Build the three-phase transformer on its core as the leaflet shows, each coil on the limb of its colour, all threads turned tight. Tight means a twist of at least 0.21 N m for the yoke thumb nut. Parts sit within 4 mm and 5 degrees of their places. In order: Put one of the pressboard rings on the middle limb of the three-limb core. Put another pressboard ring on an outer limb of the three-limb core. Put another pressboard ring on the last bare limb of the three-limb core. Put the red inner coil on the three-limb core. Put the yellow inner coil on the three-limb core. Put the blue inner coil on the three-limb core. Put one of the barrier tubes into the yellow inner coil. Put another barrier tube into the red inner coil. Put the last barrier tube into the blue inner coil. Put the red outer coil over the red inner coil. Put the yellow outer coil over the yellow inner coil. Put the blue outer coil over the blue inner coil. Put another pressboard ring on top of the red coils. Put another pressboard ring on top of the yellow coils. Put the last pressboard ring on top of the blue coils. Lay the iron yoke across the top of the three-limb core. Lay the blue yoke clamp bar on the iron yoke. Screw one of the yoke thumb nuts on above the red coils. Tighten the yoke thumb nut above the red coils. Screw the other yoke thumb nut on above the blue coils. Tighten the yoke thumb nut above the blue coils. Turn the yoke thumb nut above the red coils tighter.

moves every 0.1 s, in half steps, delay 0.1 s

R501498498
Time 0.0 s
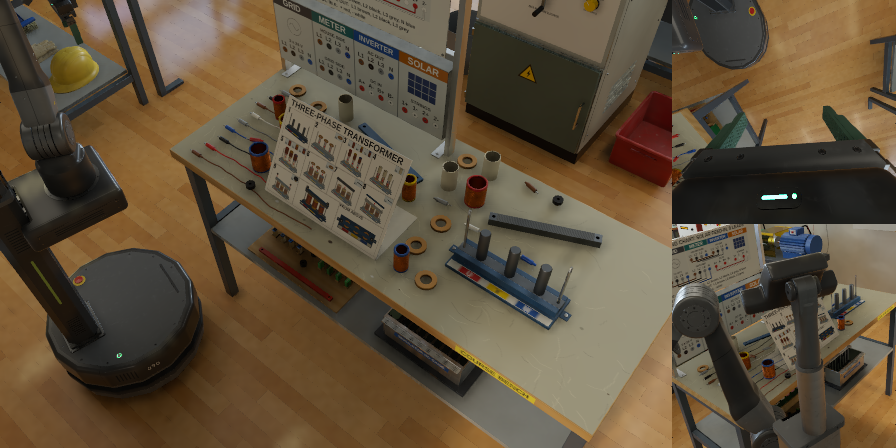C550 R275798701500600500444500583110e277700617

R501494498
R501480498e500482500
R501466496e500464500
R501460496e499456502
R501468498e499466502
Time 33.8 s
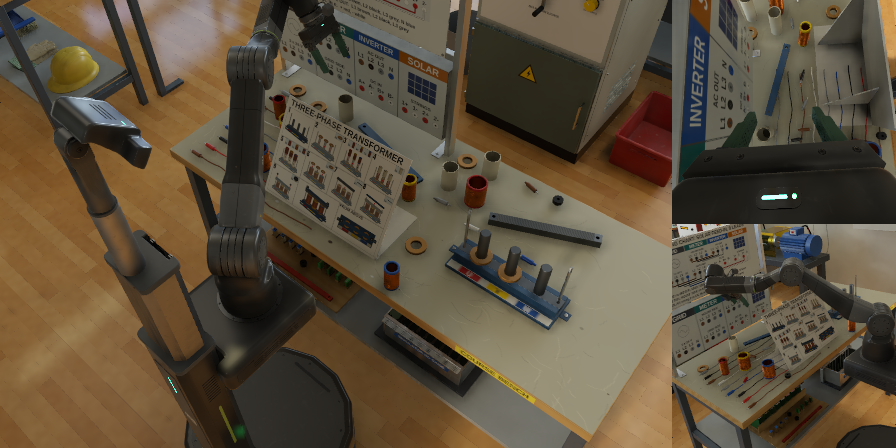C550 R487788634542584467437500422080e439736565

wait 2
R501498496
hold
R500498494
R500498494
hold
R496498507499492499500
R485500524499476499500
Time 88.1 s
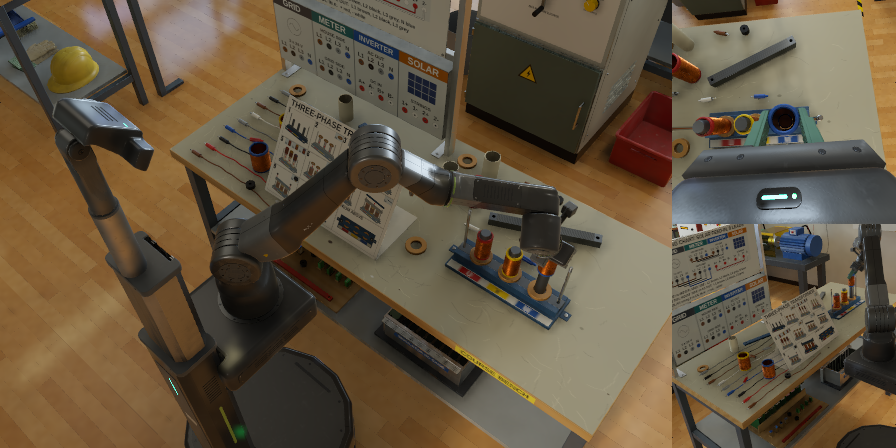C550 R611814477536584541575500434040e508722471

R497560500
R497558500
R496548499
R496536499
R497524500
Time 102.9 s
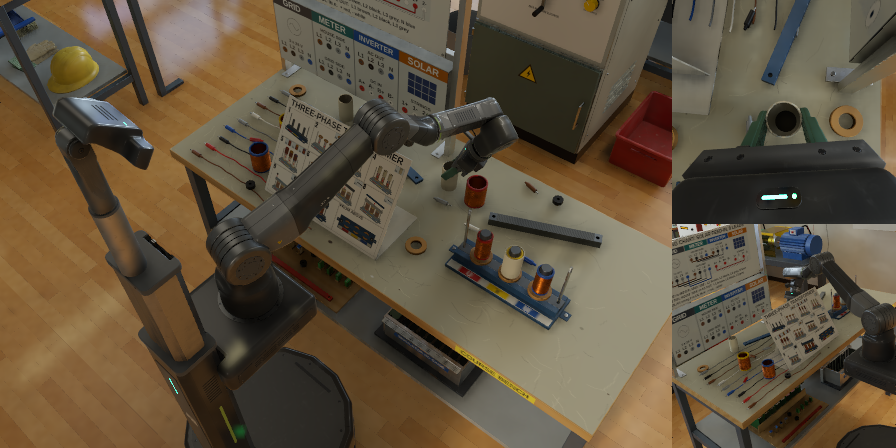C550 R564844578453584528552500585046e513753528

R499442496500498500500
R499414484500492500500
R501402473500484500500
R504406456500474497500
R507418445497468494500
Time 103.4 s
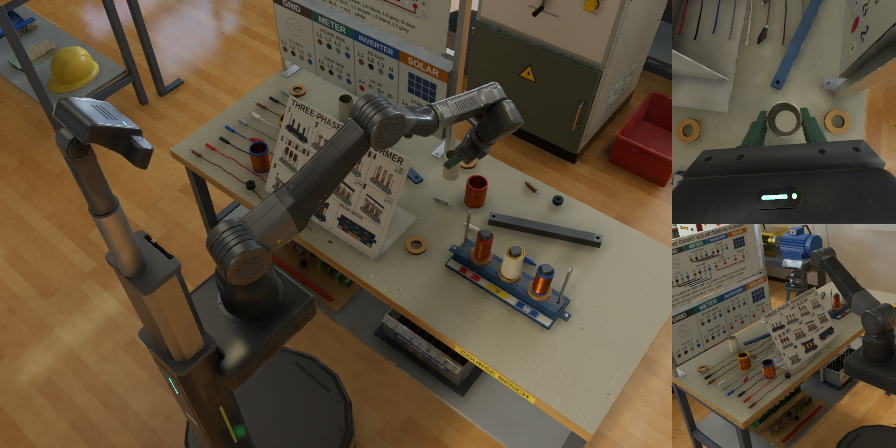C550 R565823572451584523542499591046e510745525

R508436438496464490500
R508450438497462489500
R508460438497462489500
R508466438497462489500
R508470438499462490500
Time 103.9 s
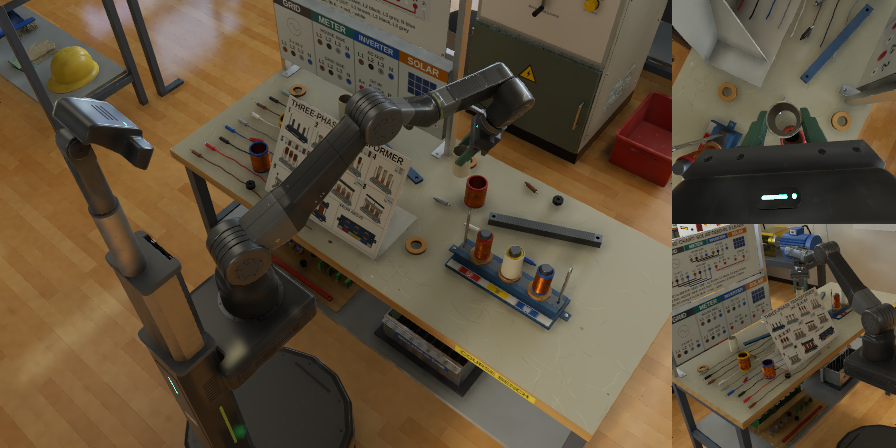C550 R567810557454589506512499599046e508738521

R510470436500462492500
R510470436499462493500
R508468438500462494500
R508468438499462496500
R510466436500462497500
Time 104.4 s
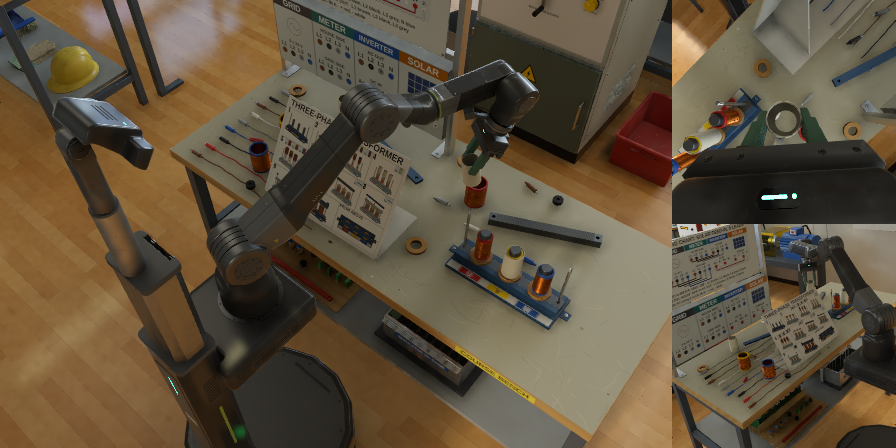C550 R571803540461592492476499597046e506732516

R510468436500460500500
R510468436500460500500
R510468439499462499500
R508470438497462500500
R508474438497462503500
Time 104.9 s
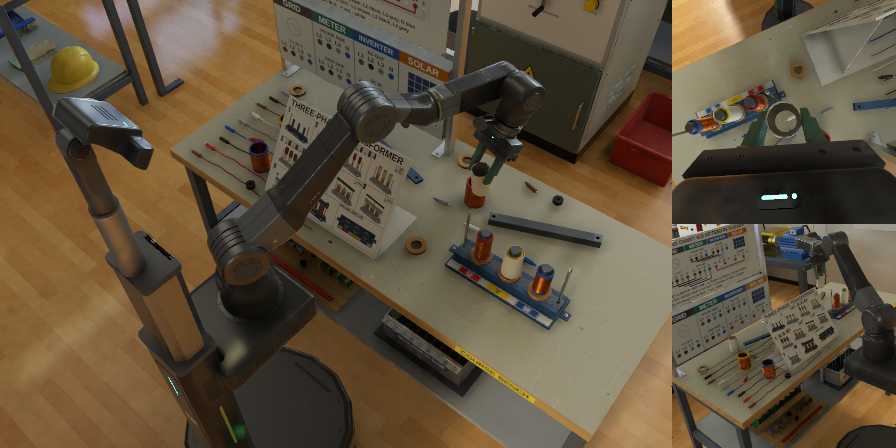C550 R574794523467592478443499582046e504727511

R510482439496462504500
R508496441492462506500
R507512442487466510500
R504540450483472511500
R503566463484478510500
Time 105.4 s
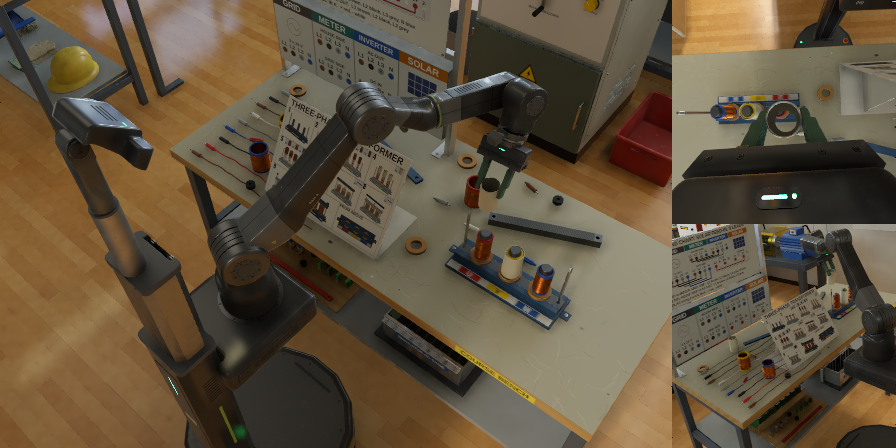C550 R577794507471588462419499559046e506727508

R499564482489488506500
R497546494
R497524500
hold
R497498500
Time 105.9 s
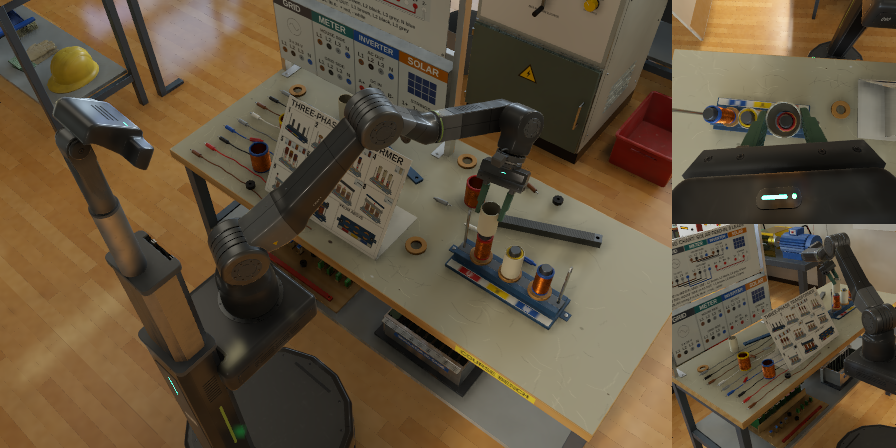C550 R577807503471584454415500553046e508731510

hold
R497500500
R496512499
R496526499
R496528499
R497528500
